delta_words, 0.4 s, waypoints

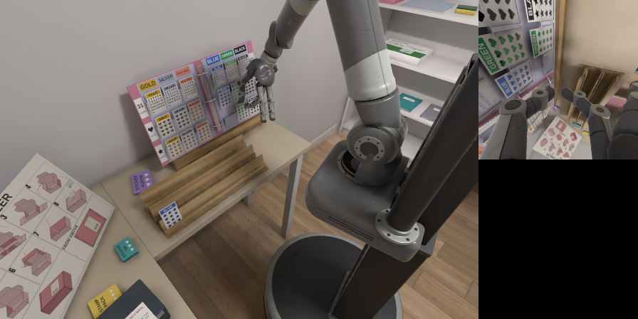R 7 585 960, -46 89 -4, 64 30 -71, 12, tips 0 -18 176, 30 125 157, 0 16 178, -30 125 157. Base. Camera 1558, -2 68 73, 100 3 0

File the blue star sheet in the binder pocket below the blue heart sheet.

R left 77 down 17 near 123 tipnear 4 tipright 4 open 1t500500500i500499500m500500500r500500500 B500500500
